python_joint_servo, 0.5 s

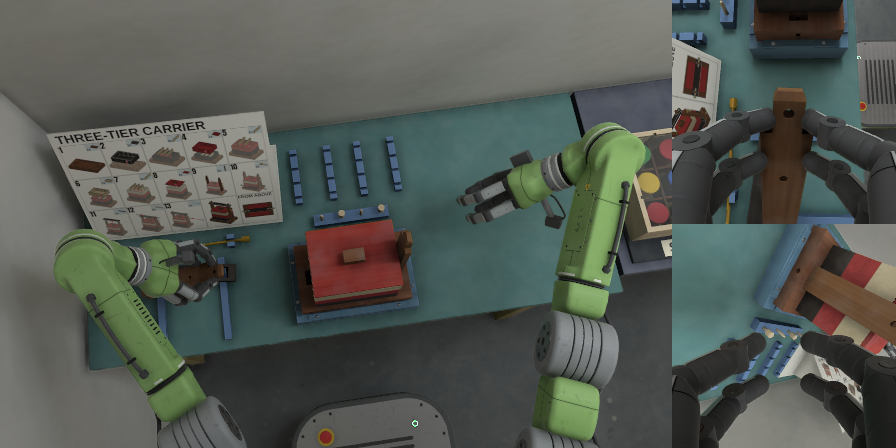R joints 23 12 66 24 110 -152 -64, 555 -219 190, 0 71 -70, -50 61 62, 24, tips 18 -20 147, 18 20 147, -18 20 147, -18 -20 147. L joints 27 -5 84 26 95 -153 47, 503 282 172, 3 -49 -87, -100 2 -5, 16, tips 18 18 146, 18 -13 146, -18 -20 145, -18 23 146. Torso joints 720. Base. Camera 268 67 1235, 26 -3 -96, -14 -99 -1
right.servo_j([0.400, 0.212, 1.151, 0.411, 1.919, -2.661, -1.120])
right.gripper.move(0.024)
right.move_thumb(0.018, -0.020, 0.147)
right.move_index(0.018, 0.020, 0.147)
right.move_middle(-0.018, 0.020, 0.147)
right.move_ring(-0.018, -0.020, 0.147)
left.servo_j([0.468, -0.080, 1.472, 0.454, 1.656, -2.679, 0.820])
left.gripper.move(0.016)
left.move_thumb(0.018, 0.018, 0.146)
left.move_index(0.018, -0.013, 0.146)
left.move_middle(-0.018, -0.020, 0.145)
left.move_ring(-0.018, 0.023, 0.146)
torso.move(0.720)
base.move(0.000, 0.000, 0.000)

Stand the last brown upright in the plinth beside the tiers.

right.servo_j([0.400, 0.213, 1.137, 0.433, 1.937, -2.679, -1.098])
right.gripper.move(0.025)
right.move_middle(-0.018, 0.021, 0.147)
right.move_ring(-0.018, -0.020, 0.146)
left.servo_j([0.510, 0.047, 1.534, 0.128, 2.191, -2.760, 1.015])
left.gripper.move(0.001)
left.move_thumb(0.018, -0.004, 0.135)
left.move_index(0.018, 0.019, 0.128)
left.move_middle(-0.018, 0.005, 0.133)
left.move_ring(-0.018, -0.006, 0.133)
torso.move(0.719)
